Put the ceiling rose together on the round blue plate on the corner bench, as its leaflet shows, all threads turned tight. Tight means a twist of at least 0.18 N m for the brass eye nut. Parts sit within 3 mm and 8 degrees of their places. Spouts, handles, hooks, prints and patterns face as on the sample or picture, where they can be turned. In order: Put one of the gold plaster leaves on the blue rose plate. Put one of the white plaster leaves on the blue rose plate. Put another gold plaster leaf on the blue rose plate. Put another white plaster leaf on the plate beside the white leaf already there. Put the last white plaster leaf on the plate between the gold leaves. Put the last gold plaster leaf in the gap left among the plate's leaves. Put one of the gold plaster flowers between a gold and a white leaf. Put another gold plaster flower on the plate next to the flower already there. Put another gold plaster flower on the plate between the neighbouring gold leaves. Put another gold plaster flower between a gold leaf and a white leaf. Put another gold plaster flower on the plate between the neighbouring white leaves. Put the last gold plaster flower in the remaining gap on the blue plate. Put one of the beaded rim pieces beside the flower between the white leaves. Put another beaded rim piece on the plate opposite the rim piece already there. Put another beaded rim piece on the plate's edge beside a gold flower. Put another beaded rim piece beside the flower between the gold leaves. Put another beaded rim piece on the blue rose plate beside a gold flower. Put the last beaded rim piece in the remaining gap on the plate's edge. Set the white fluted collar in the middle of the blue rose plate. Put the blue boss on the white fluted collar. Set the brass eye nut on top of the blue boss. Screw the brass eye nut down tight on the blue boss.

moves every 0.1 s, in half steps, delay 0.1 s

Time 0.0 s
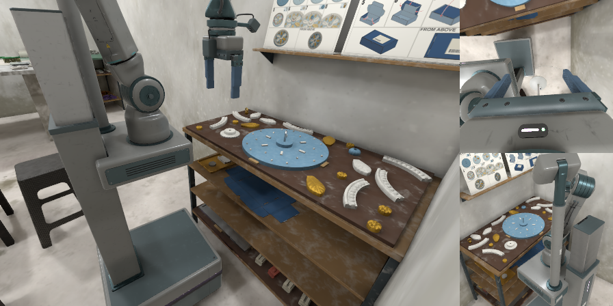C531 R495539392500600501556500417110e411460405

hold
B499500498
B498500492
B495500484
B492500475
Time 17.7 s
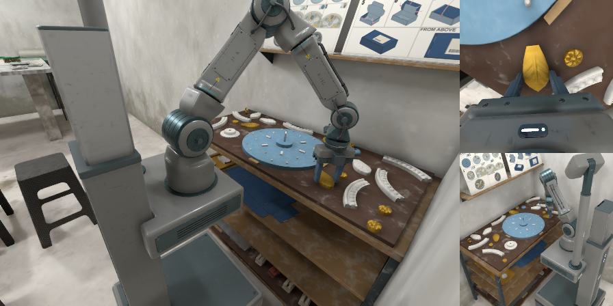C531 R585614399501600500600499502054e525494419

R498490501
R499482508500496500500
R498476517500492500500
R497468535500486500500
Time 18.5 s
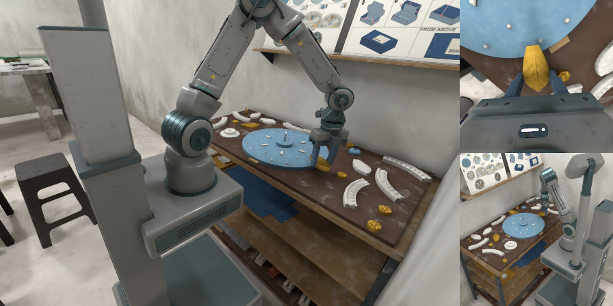C531 R583603413501600501597499522054e516489420

R488468587500462500500
R489484584500462500500e481502522
R491502580501464502500
R493520570500468500500
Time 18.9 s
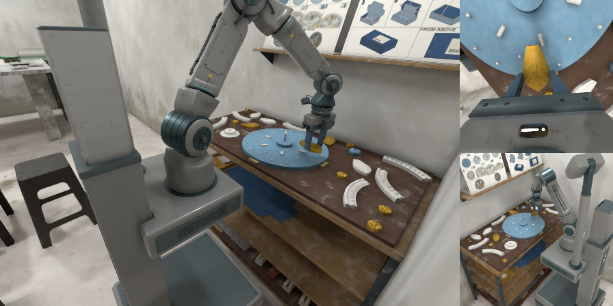C531 R580598431501600500587499549054e509487423

R494530555500472500500
R495528539500480500500
R498518524500488500500
R498508511
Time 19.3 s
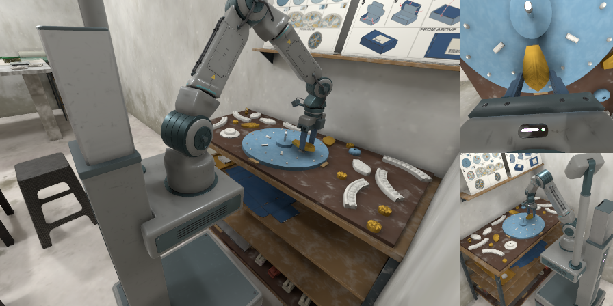C531 R579603442501600500577499564054e511490428

hold
hold
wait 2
R500502500
R500506500
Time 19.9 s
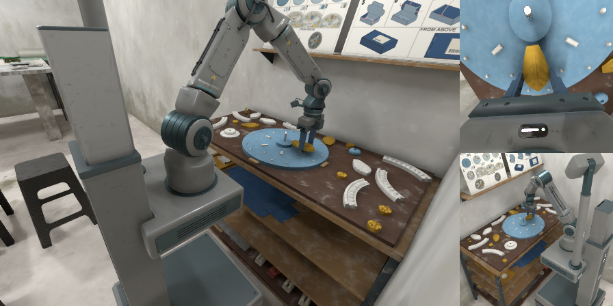C531 R579604443501600500576499565054e511491429

R500510500
R500512500
R500516500503500500500
R500520500
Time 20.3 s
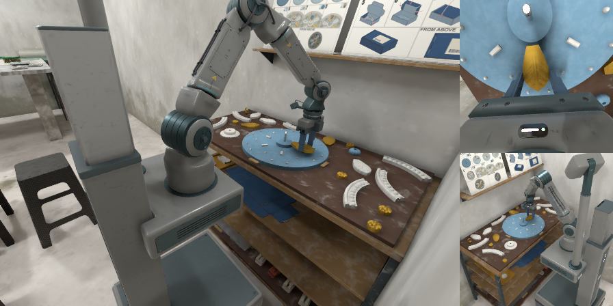C531 R579606443501600500576499565054e512491429

R500520500500502500500
R498516501500502500500
R498510501
R500506500
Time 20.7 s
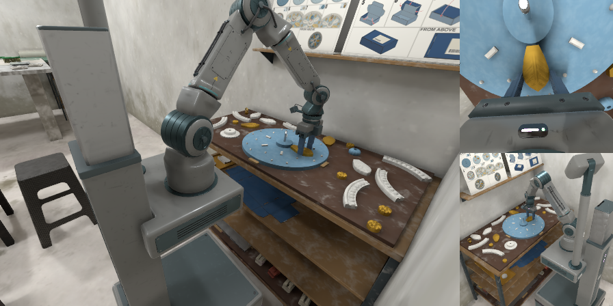C531 R579610443501600501577499564054e514493430

R500508500
hold
hold
R500508500500500500510
R500508500500500500508
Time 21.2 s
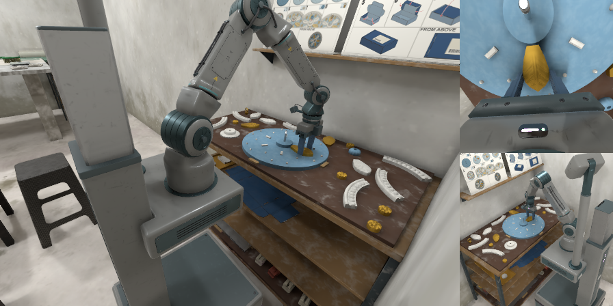C531 R579610443501600501577499564054e514493430

hold
hold
hold
hold
R500496500
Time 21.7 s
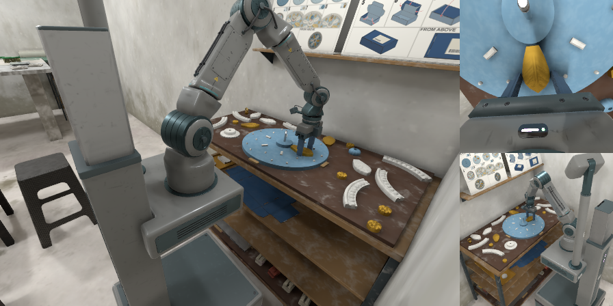C531 R579611444501600501577499564062e515493430

R500490500
R503482498500502500500
R509474496500504500500
R523468490500512500500e496496498
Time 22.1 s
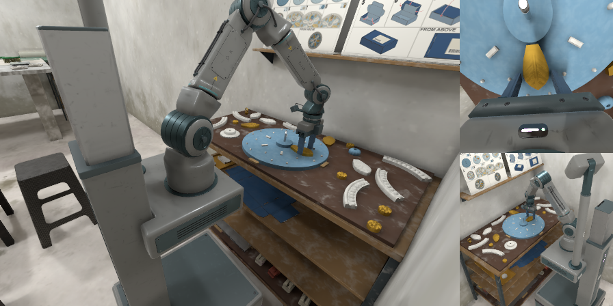C531 R579608443501600501577499564062e514493429

R537468482500518500500e506502501
R553472474500526500500e520512500
R569478465500532500503e534520499
R577486459500536500500e546530500
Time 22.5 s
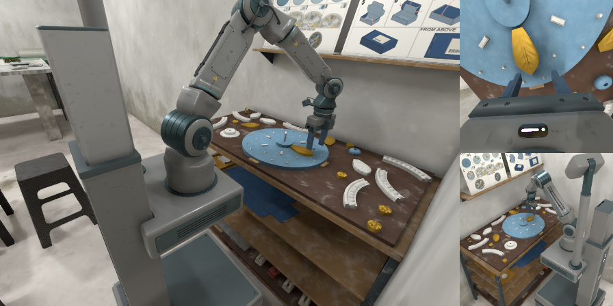C531 R589601439501600501586499551064e515493429

R580494459500538500500e551536501
R583500460500538500500e557542499
R583504460502538499500e560546497
R581508458502538499500
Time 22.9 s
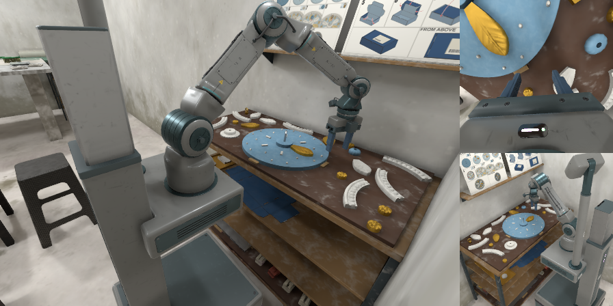C531 R606600430500600501597499525065e526501429

R578510461500536500500
R570512467500532500500
R557514472500528500500
R538512481502520499500
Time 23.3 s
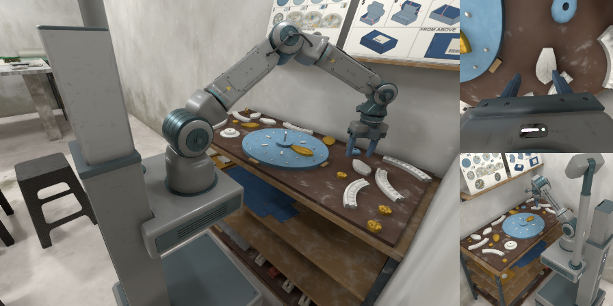C531 R622602422500600501600500499065e539512427

R524510489502512499500
R511504494
hold
R500498500499500498500
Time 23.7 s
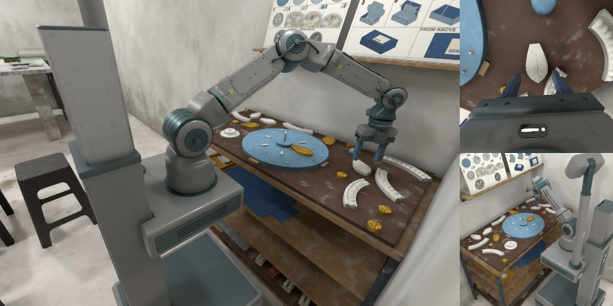C531 R627604420500600502600500491065e544517425

hold
hold
R502506499
R502512499
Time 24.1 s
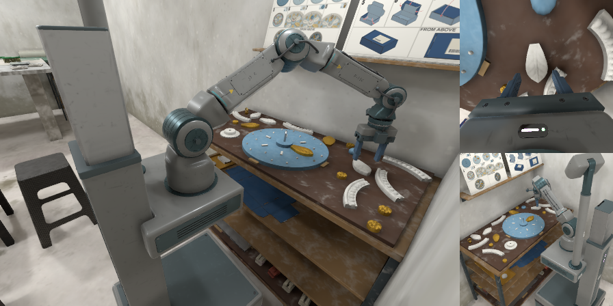C531 R627604420501600501600499491065e544517425

R503522500
R501530502
R500534500
R500532500e508518507
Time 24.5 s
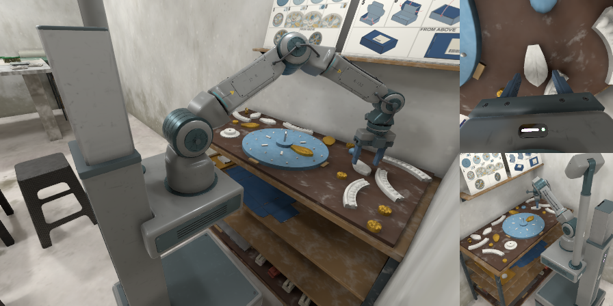C531 R627609420501600501600499491065e545519425

R500524500e508518507
R500516500
hold
R500502500
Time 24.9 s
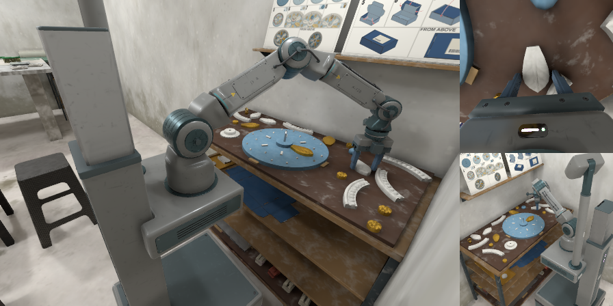C531 R627614420501600501600499491065e546522426

R500500500500500500483
R500500500
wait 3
R500500500500500500490
hold
hold
R500496500
R500490500
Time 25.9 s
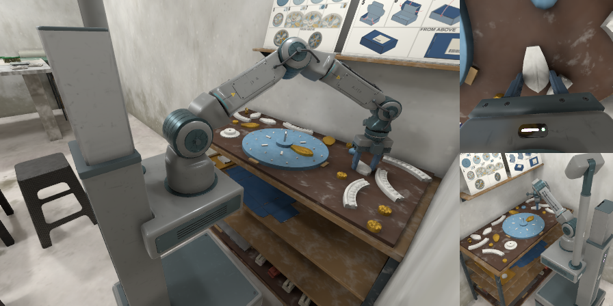C531 R627614420501600501600499491054e546522426

R496484501500502500500
R490480503500504500500
R475478507500510500500
R460476513500516500500
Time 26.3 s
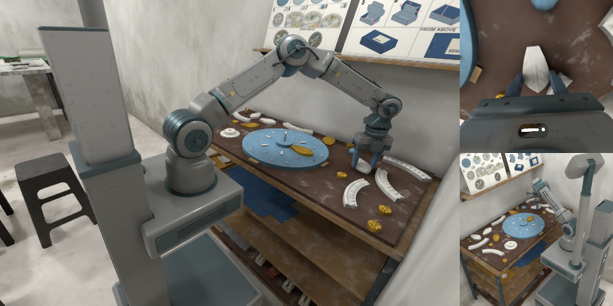C531 R626611420501600501599499489054e545520426

R437478520500524500500
R421484525500530503500
R412486527500534503500e434454535
R409488529500536500500
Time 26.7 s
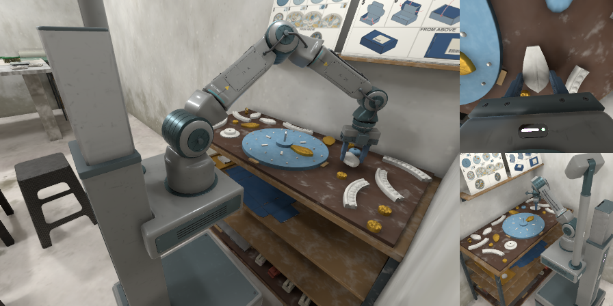C531 R614607424501600501596500473054e535510431

R406488529500536500500
R405488527498536501500
R406488529498536501500
R407488530500536500500e422466517
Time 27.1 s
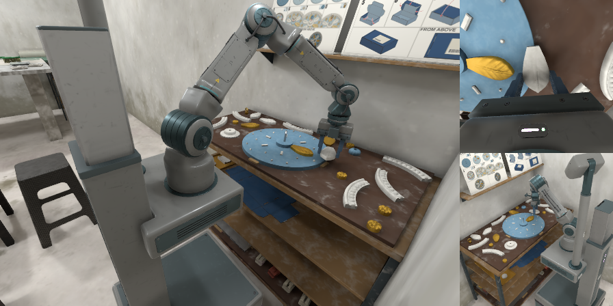C531 R594605430501600501585500448054e519500436

R406488529501536502500e421468512
R406488529501536502500e422470507
R409488532500534500500
R411490535498534501500
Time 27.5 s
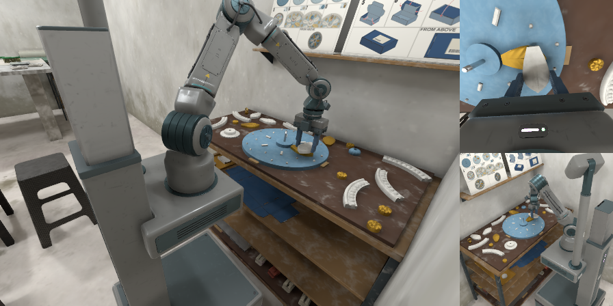C531 R573602437501600501568501426054e501493439

R414494543500536503500
R419500549501536502500
R424506555500536500500e431500518
R430510556500536500500e435508524
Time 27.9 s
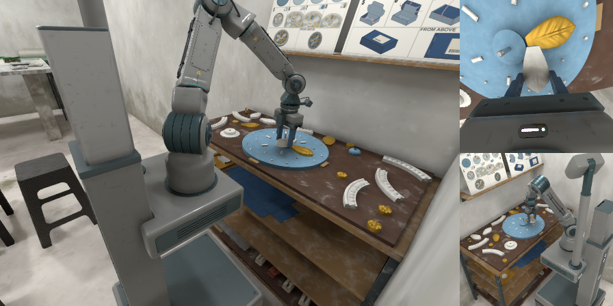C531 R554601446500600501546501411054e485488439

R438512550500530500500e446510521
R449514539501524502500e458510514
R464512525501518502500e472508509
R477508513500512500500e484504505
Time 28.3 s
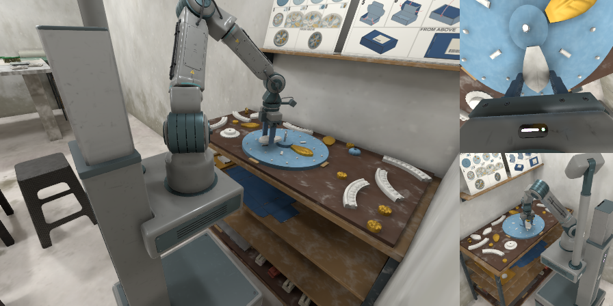C531 R541604456500600501524501403054e473490444

R488504504
hold
hold
hold
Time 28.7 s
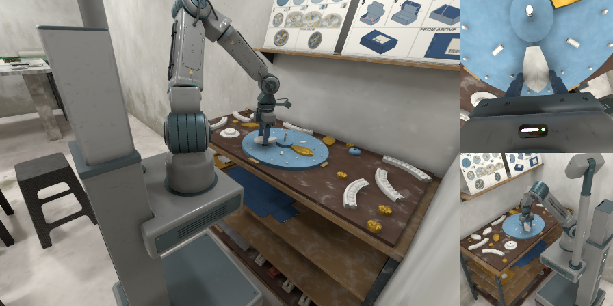C531 R537605458500600501519501402054e470491444

hold
R502502499
R502506499
R502514499
R502518499
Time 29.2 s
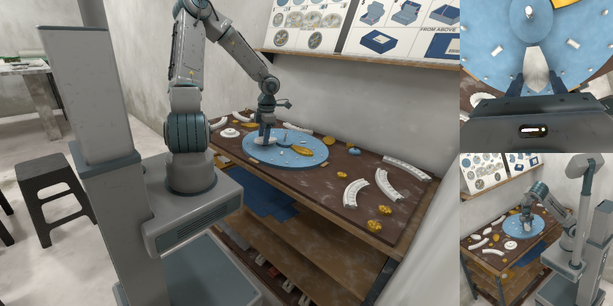C531 R537606458500600501519501402054e471491445

R500520497
R499520498501502502500
R500516500
R500510500
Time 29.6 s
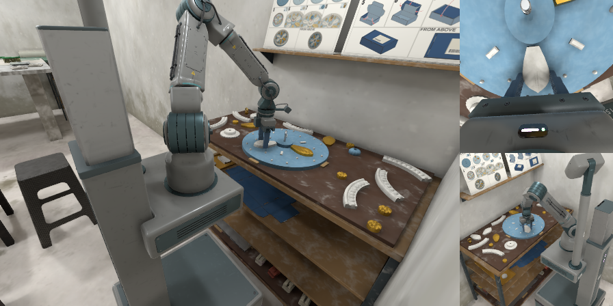C531 R538610458499600501518501402054e473493447

hold
hold
R500506500500500500510
R500506500500500500508
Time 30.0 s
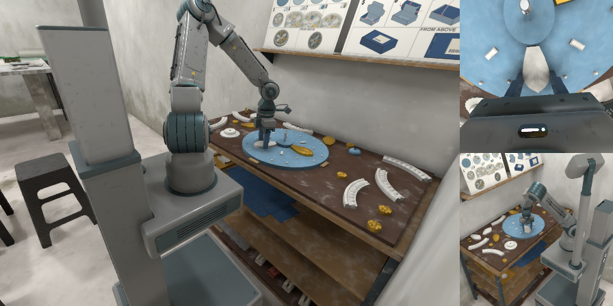C531 R538610458499600501518501402055e473493447

hold
hold
hold
hold
R500494500
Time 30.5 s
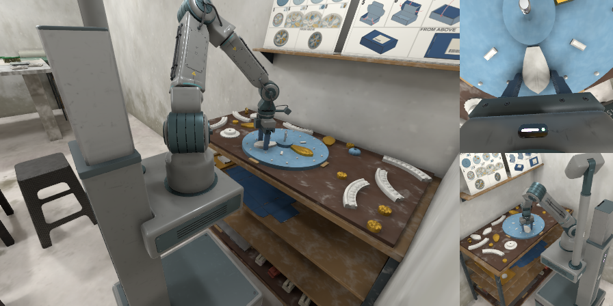C531 R538611458499600501518501402062e474493448

R500490500
R503484500500498500500
R510478503502496499500
R526472508503492498500
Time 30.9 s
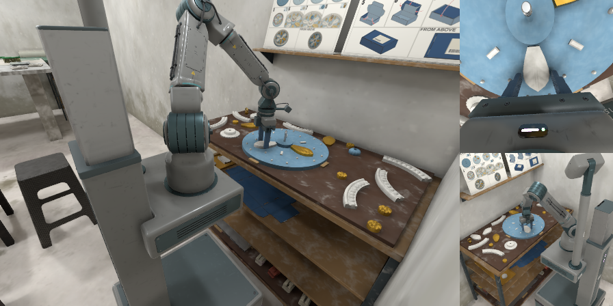C531 R538609458500600501519501402062e473493447

R545468513504486499500
R569472518506478498500e537504502
R587476525508472494509
R596480527508470494500
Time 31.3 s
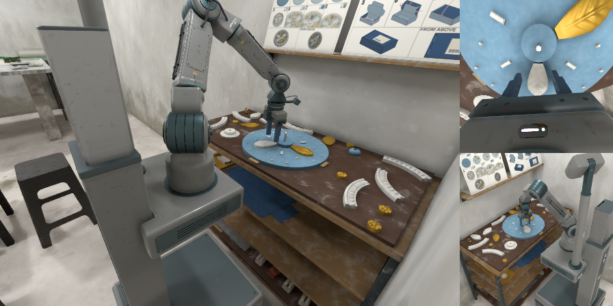C531 R550602461501600505532504405062e478492445

R600484529510468493500
R604492531508466491500e572524508
R604496531510466490500e572532513
R604500531510468490500
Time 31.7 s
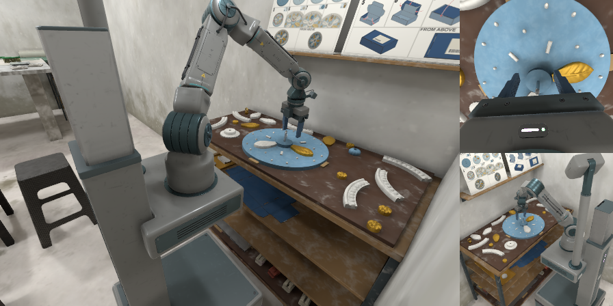C531 R572599468505599512554507416071e492496447

R606502530510468490500
R606504530509468488500
R606504530508468487500
R603504530508468487500e576550497
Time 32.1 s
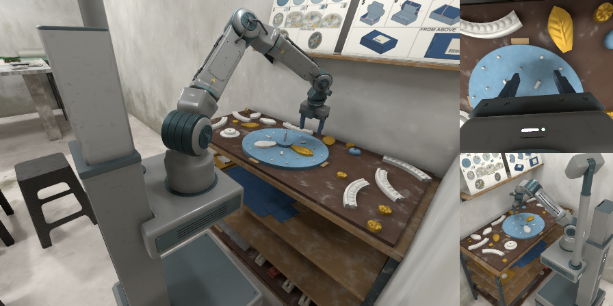C531 R595600474509598520574507433071e509504447

R600508529508468487500e575556496
R587512525507472490500e567554492
R570512522506478491500
R548512516504484492500
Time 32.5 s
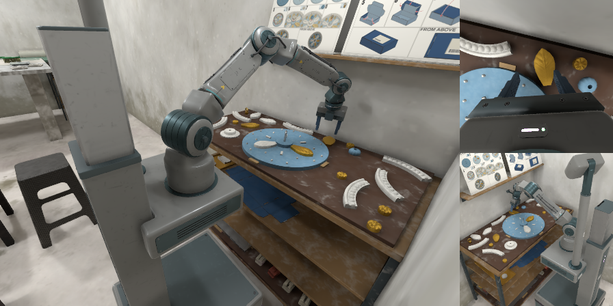C531 R615601480512596527587503451071e525515446

R528510511504490495500
R512504503
hold
R500500500
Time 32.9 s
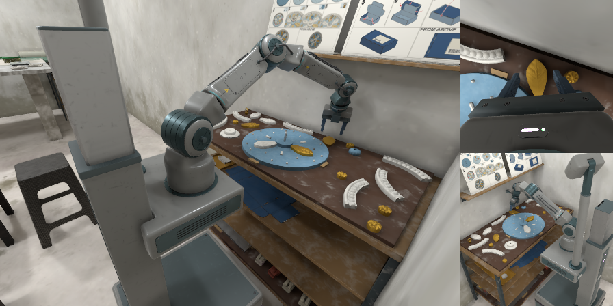C531 R620603481513595529590501457071e531520445

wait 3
R500504500
R500512500
R500522500
R500530500
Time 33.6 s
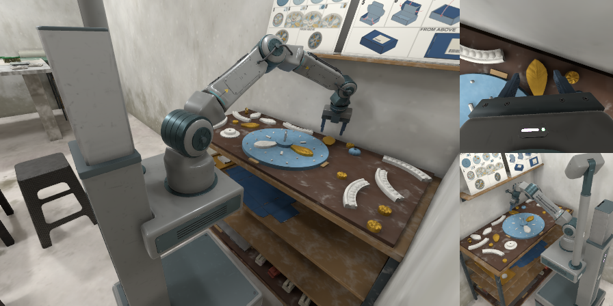C531 R620604482513595530590501456071e532521445

R500534500
R500532500
R500524500
R499516498
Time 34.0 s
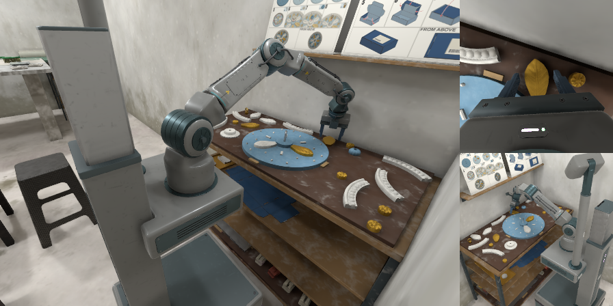C531 R620611482513595530590501456071e533524445

hold
hold
hold
R501500502500500500477
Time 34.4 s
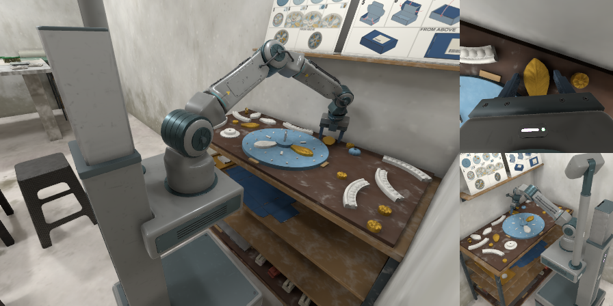C531 R620613481513595530590501456071e533524446

hold
hold
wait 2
R499500498500500500490
hold
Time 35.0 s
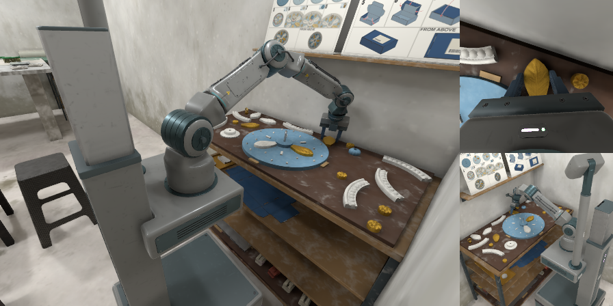C531 R620613482513595530590501456054e534525446

R500500500
hold
R500498500
R500494500
R498484501
R493476500
